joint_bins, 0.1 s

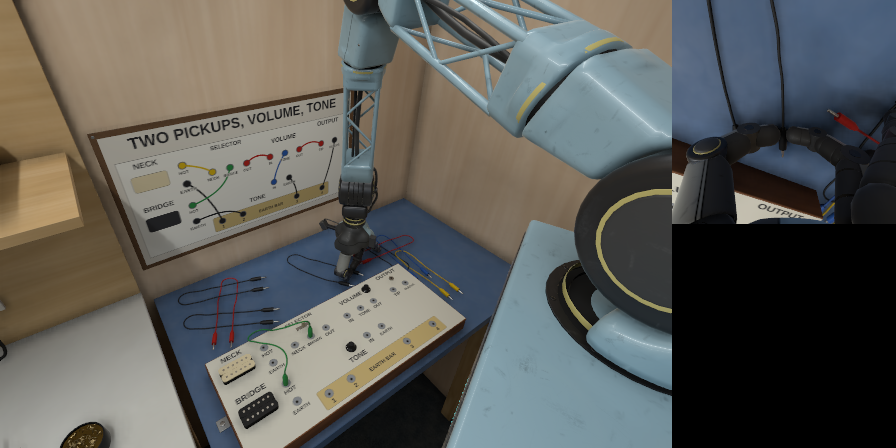R joints 29 67 -6 105 32 10 24, 553 -326 3, 1 0 -100, 6 -100 0, 6, tips 0 -17 157, 30 125 157, 0 13 160, -30 122 159. Torso joints 778. Base. Camera 182 341 724, 44 -68 -59, -84 -55 2

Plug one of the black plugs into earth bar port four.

128 128 128 128 128 128 128 0 128 131 125 128 126 130 128 123 124 128 126 130 128 128 128 128
